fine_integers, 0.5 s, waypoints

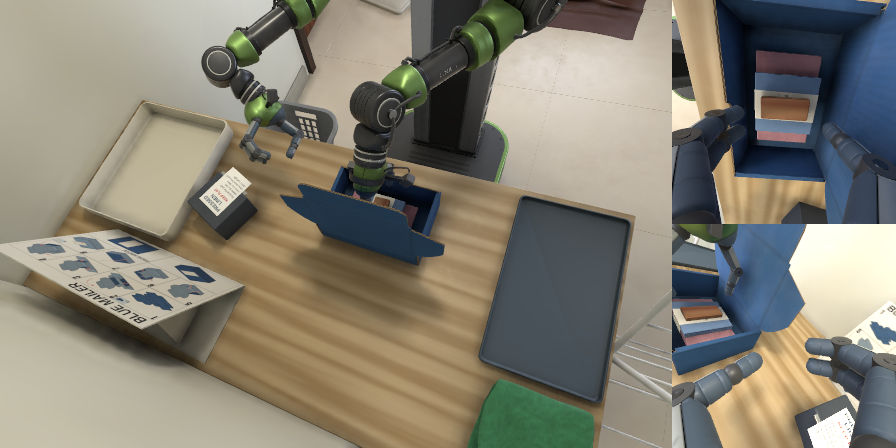R 516 -222 171, 76 58 -31, 64 -55 54, 42, tips 0 -30 129, 12 28 130, -12 29 130. L 515 -4 104, 0 0 -100, 100 0 0, 86, tips 0 52 146, 12 -51 146, -12 -51 146. Base. Camera 850 205 884, -30 -31 -90, -38 90 -19
51642,-22244,17100,-20370,-14769,-18311,4155,0,-2985,12945,1152,2840,13013,-1151,2920,13026,51531,-393,10400,-22170,-22247,-12,8605,0,5192,14559,1151,-5144,14639,-1152,-5103,14642,0,0,0

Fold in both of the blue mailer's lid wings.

51619,-22236,17113,-20373,-14784,-18311,4187,0,-2961,12923,1151,2865,13023,-1152,2959,13047,49312,2640,12570,-16728,-26438,5275,4740,0,3206,13134,1151,-3192,13298,-1151,-3141,13299,16,-2,0
